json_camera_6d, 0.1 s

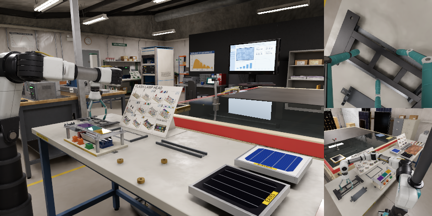R -480 75 1586, -9 95 29, 72 26 -65, 111, tips 0 -62 199, 53 31 200, -53 30 199. Base. Camera 374, -2 -98 -18
{"arm": {"position": [-0.480, 0.075, 1.586], "rotation": [0.693, -0.143, 0.707, 0.715, 0.264, -0.647], "gripper": 0.111, "thumb": [0.000, -0.062, 0.199], "index": [0.053, 0.031, 0.200], "middle": [-0.053, 0.030, 0.199]}, "base": [0.000, 0.000, 0.000]}

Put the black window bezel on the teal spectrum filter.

{"arm": {"position": [-0.477, 0.080, 1.585], "rotation": [0.699, -0.141, 0.701, 0.709, 0.266, -0.653], "gripper": 0.111, "thumb": [0.000, -0.061, 0.199], "index": [0.054, 0.031, 0.200], "middle": [-0.054, 0.030, 0.199]}, "base": [0.000, 0.000, 0.000]}
